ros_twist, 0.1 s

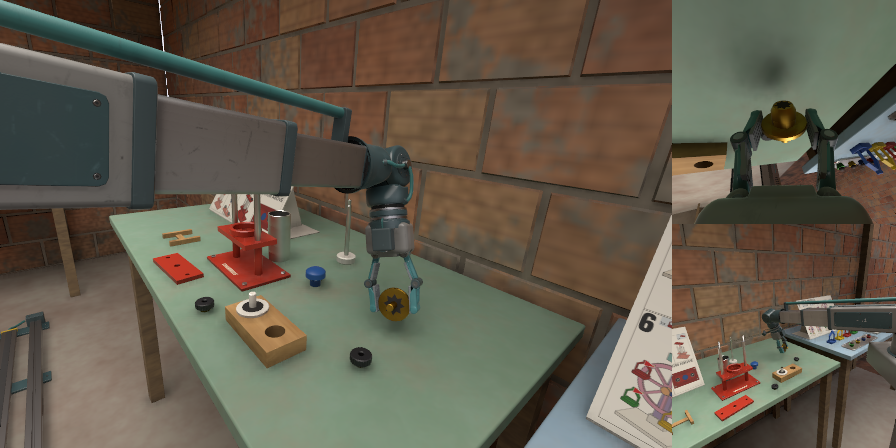R 491 -495 62, -35 -11 -93, -41 -88 25, 54. Base. Camera 1 -374 353, 95 -3 -30, -2 -100 5

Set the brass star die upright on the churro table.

twist: {linear: {x: 0.004, y: -0.003, z: -0.016}, angular: {x: 0.29, y: 0.18, z: 0.18}}
gripper: {position: 0.045}
cmd_vel: {linear: {x: 0.000, y: 0.000}, angular: {z: 0.00}}
